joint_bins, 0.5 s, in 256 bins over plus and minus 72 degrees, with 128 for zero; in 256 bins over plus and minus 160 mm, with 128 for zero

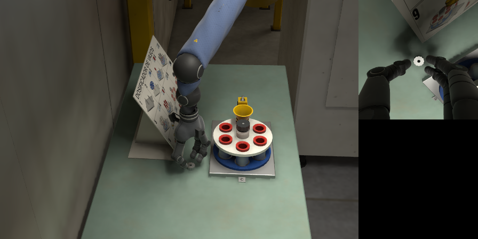R joints 91 17 -118 88 -63 1 -72, 787 -30 863, 0 0 -100, -60 -80 0, 34, tips 0 -29 176, 15 28 178, -15 27 178. Torso joints 823. Base. Camera 567 1258 2009, 15 -79 -60, -99 -17 -3

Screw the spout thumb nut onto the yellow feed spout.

127 128 128 127 129 127 127 57 128 128 128 128 128 128 128 128 128 128 128 128 128
